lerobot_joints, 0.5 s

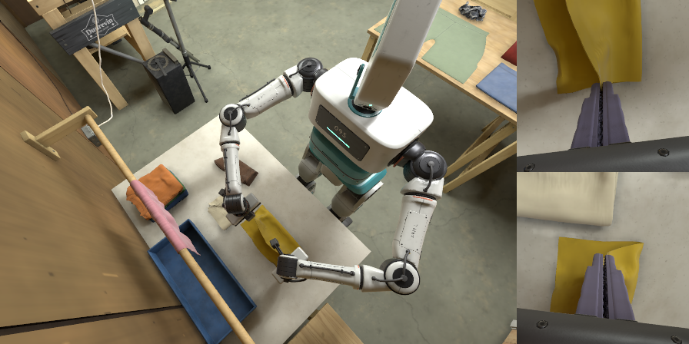R joints 80 15 -98 71 94 -84 -36, 477 -67 67, -19 0 -98, -98 -3 19, 2. L joints 75 34 -89 81 87 -88 -41, 471 188 68, -19 -1 -98, -98 -4 19, 2. Torso joints 398. Base. Camera 611 214 1152, -24 -35 -91, -78 62 -4
{"right_j1.pos": 80.5, "right_j2.pos": 14.7, "right_j3.pos": -98.0, "right_j4.pos": 70.5, "right_j5.pos": 93.7, "right_j6.pos": -83.5, "right_j7.pos": -36.2, "right_grip.pos": 2, "left_j1.pos": 74.7, "left_j2.pos": 33.9, "left_j3.pos": -88.6, "left_j4.pos": 81.3, "left_j5.pos": 87.0, "left_j6.pos": -88.4, "left_j7.pos": -40.6, "left_grip.pos": 2, "t1.pos": 397.7, "forward.pos": 0.0, "left.pos": 0.0, "turn_left.pos": 0.0}

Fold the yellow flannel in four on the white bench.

{"right_j1.pos": 77.0, "right_j2.pos": 8.3, "right_j3.pos": -97.6, "right_j4.pos": 53.7, "right_j5.pos": 94.9, "right_j6.pos": -85.0, "right_j7.pos": -47.0, "right_grip.pos": 3, "left_j1.pos": 72.6, "left_j2.pos": 26.4, "left_j3.pos": -88.6, "left_j4.pos": 65.0, "left_j5.pos": 87.9, "left_j6.pos": -88.4, "left_j7.pos": -49.4, "left_grip.pos": 0, "t1.pos": 397.7, "forward.pos": 0.0, "left.pos": 0.0, "turn_left.pos": 0.0}
